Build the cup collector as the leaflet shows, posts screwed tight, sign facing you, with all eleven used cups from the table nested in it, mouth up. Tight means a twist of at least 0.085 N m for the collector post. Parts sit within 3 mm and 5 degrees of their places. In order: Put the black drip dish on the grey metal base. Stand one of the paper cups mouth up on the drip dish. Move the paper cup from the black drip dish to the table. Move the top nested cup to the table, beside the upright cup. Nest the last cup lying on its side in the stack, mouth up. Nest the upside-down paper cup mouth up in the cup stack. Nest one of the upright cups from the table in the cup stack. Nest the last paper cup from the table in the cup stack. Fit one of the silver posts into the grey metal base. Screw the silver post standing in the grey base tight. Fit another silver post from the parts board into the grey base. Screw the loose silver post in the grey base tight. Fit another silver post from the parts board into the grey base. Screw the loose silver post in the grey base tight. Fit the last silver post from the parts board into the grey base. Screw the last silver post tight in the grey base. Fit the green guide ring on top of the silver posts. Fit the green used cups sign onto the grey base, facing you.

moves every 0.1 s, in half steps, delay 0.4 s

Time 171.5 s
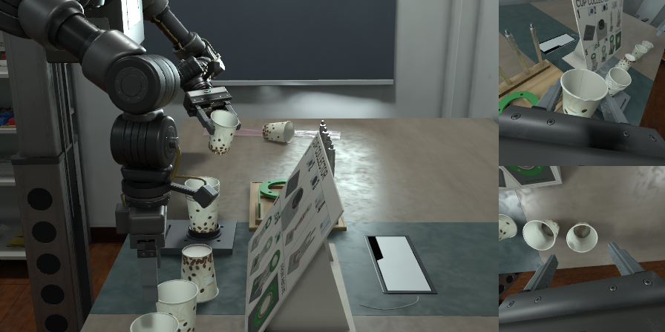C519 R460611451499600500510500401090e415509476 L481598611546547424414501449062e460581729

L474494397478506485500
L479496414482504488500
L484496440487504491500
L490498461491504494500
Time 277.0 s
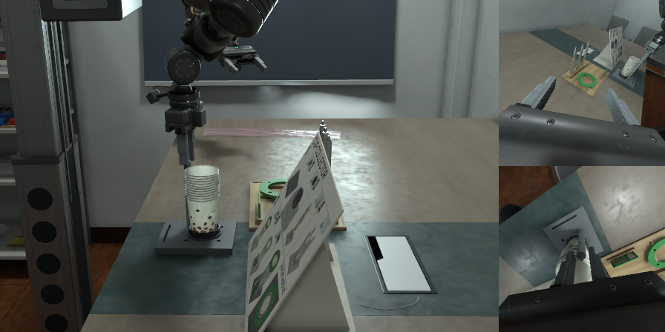C519 R461608581500600500520500598024e495516534 L498582718543531415411498454088e430507791

Re505494505
hold
hold
hold
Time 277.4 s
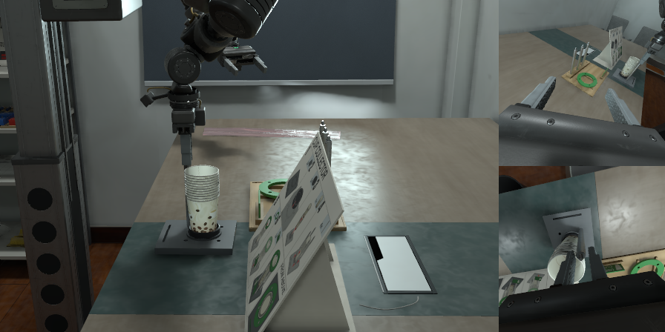C519 R461608581500600500498500600024e494517534 L498582718543531415411498454088e430507791

hold
R500500502500542500500
R500500502500584500500
R500502502500606500500
R500502502502608500500
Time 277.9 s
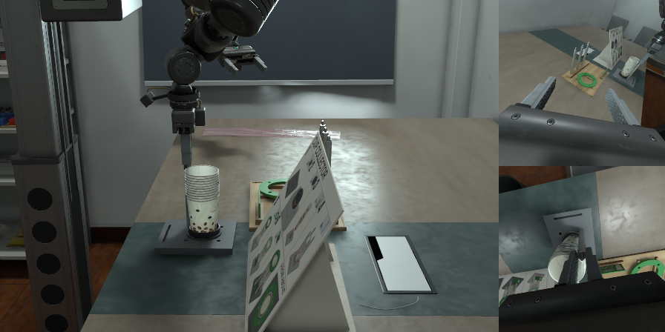C519 R461608581500600500498500600015e495516535 L498582718543531415411498454088e430507791

R500504502502608500500e498500500
R500504502502608500500
R500504502500608500500
R500506502500608500500
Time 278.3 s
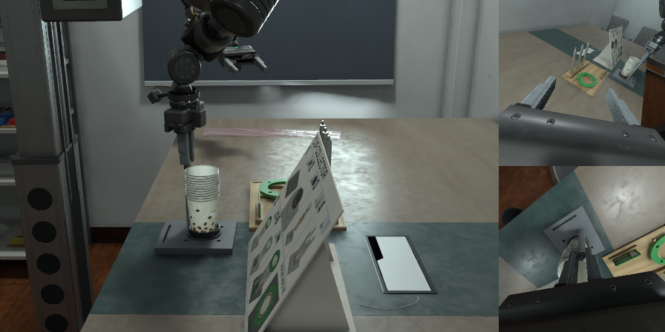C519 R461608581500600500543500590015e495516535 L498582718543531415411498454088e430507791

R500506502502608500500
R500506502502608500500e496502497
R500506502500608500500
R500506502500608500500
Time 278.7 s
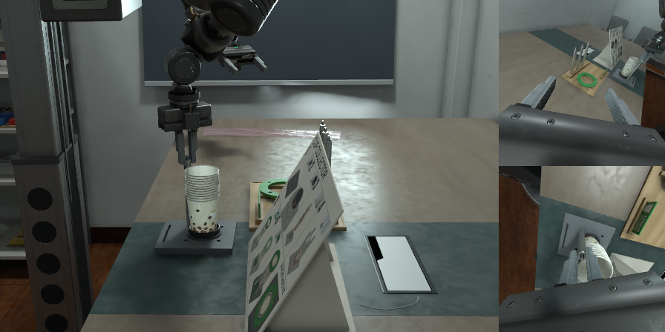C519 R461608581500600500593500537015e495516535 L498582718543531415411498454088e430507791

R500506502500610500500
R500506502500610500500e500502500
R500506502500608500500
R500506502500608500500
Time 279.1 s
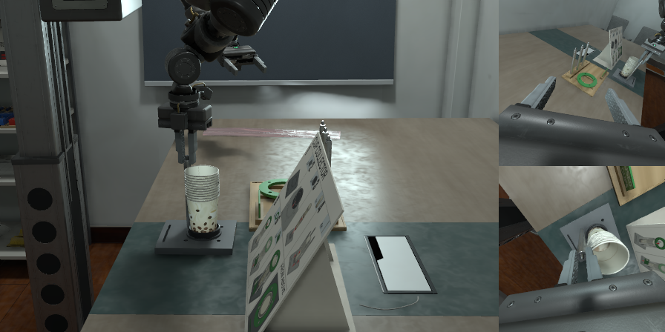C519 R461608581500600500589500455015e495516535 L498582718543531415411498454088e430507791

R500506502500610500500
R500506502500604500500e500502500
R500506502500568500500
R500504502502528500500
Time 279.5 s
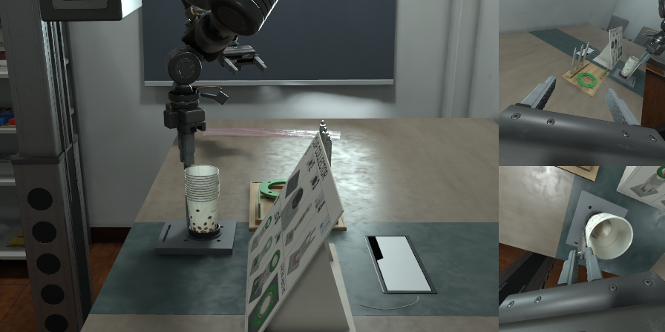C519 R461608581500600499542500409015e495516535 L498582718543531415411498454088e430507791

hold
hold
hold
R500504502500546500500
